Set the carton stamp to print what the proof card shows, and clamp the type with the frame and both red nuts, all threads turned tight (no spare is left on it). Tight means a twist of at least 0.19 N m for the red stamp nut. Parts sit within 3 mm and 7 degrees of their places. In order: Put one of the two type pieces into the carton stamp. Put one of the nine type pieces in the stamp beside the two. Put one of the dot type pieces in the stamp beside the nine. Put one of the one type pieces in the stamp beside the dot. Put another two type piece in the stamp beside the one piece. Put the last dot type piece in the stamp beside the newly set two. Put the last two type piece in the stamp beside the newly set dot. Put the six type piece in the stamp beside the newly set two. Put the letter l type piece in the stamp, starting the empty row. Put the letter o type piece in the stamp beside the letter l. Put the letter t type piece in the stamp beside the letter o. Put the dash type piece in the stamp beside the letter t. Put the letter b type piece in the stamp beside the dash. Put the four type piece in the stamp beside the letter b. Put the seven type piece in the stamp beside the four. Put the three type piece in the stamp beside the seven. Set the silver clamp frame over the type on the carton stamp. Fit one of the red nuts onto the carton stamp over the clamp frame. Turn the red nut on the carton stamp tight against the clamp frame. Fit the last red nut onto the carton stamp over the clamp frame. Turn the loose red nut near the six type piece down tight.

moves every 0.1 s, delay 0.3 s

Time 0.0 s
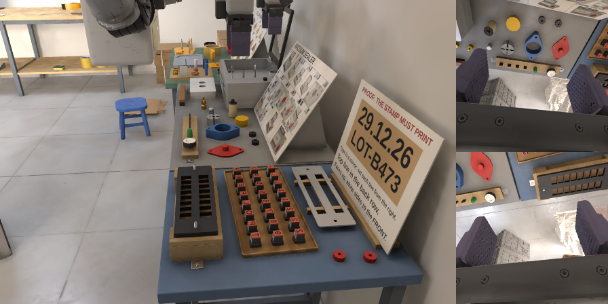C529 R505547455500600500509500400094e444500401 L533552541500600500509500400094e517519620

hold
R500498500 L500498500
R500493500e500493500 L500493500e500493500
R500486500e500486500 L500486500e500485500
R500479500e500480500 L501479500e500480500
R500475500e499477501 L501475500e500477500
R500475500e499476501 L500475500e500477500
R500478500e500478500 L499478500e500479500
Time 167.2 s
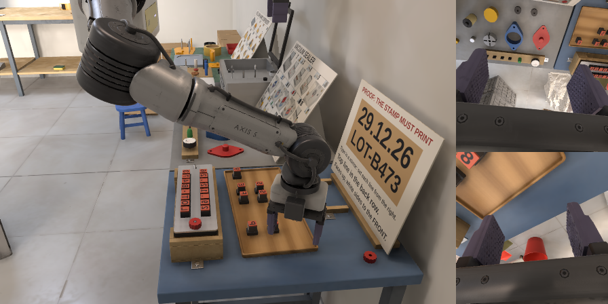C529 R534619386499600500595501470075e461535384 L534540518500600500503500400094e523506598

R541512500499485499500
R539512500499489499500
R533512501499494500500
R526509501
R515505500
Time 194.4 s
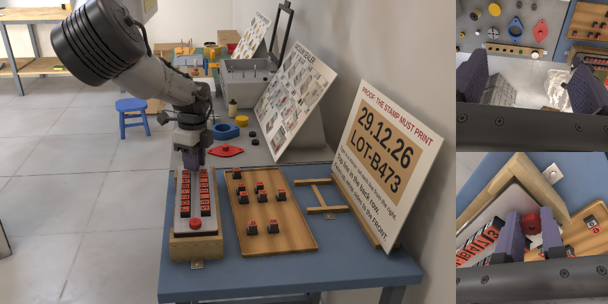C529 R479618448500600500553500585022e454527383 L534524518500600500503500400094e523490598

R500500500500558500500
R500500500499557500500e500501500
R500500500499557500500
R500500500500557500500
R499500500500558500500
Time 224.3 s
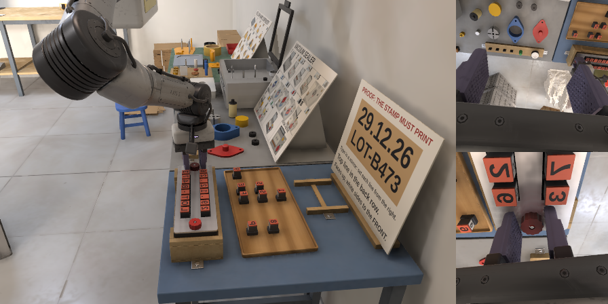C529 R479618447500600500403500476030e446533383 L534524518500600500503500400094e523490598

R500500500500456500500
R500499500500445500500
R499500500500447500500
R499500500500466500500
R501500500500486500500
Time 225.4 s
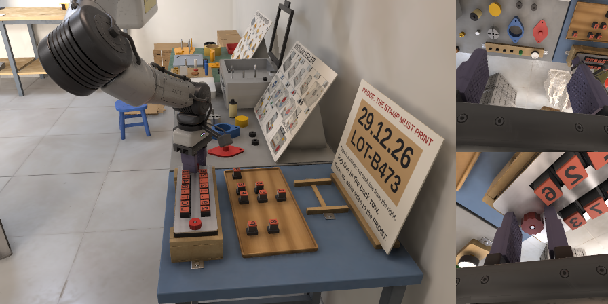C529 R479618447500600500453500412030e448531383 L534524518500600500503500400094e523490598

hold
hold
R500500500500504500500
R500500500500522500500
R500500500500542500500
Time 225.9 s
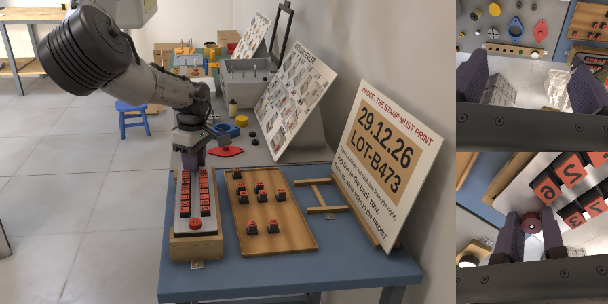C529 R478618447500600500453500412024e448531383 L534524518500600500503500400094e523490598

R500500500500553500500
R500500499500551500500
R500500499500533500500
R500500499500514500500
hold
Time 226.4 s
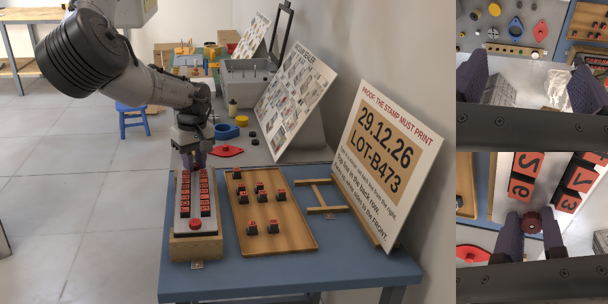C529 R478618447500600500411500454024e447532383 L534524518500600500503500400094e523490598

hold
R499500500500515500500
R499500500500527500500
R499500500500522500500
hold
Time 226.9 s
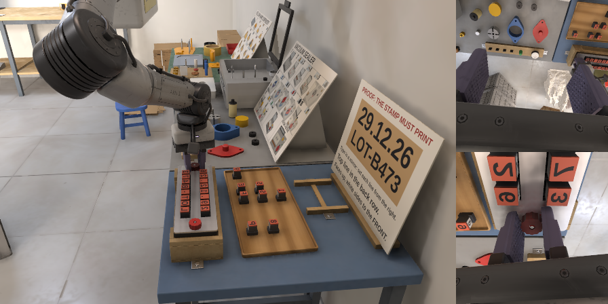C529 R479618447500600500404500474024e446532383 L534524518500600500503500400094e523490598

R500500500
hold
R500500500500500500510
R500500500500500500507
hold
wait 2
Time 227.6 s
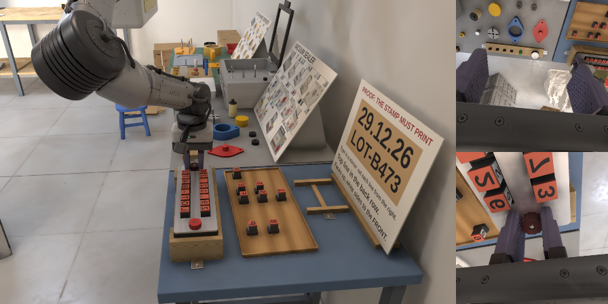C529 R478618447500600500400500499022e445533383 L534524518500600500503500400094e523490598

hold
R500498500
R500487500
R501475499
R508465495
R515459492
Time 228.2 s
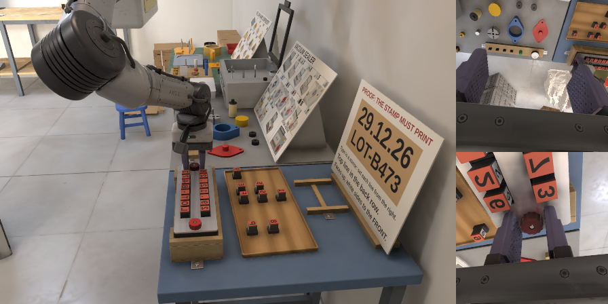C529 R478618447500600500400500498029e445532383 L534524518500600500503500400094e523490598

R518456490
R517459491
R510475494
hold
R500500501
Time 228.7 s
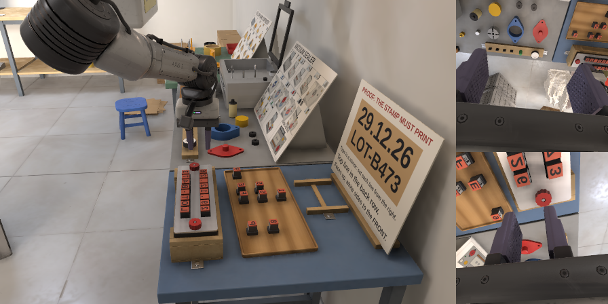C529 R483599444500600500400500498029e445520380 L534524518500600500503500400094e523490598

hold
hold
hold
hold
hold
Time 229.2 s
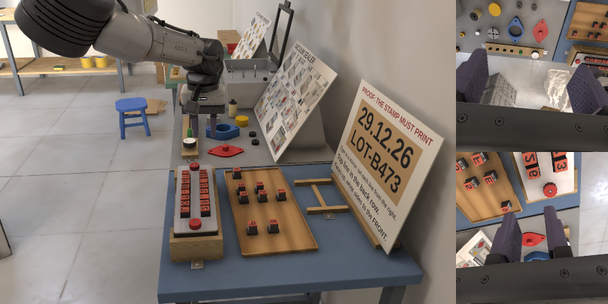C529 R486593443500600500400500498029e445515379 L534524518500600500503500400094e523490598

hold
hold
hold
hold
hold
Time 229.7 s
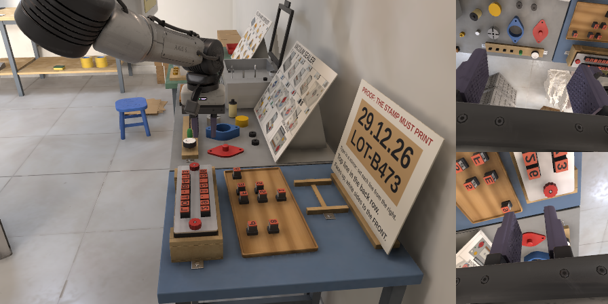C529 R486593443500600500400500498029e445515379 L534524518500600500503500400094e523490598

hold
hold
hold
hold
hold
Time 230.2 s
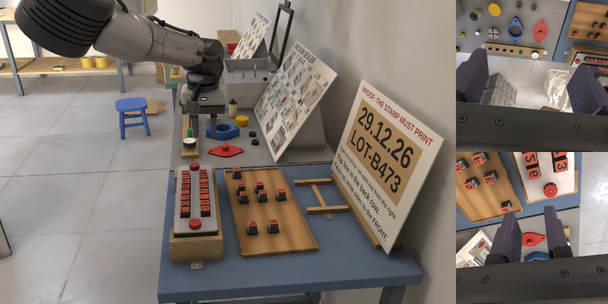C529 R486593443500600500400500498029e445515379 L534524518500600500503500400094e523490598

done
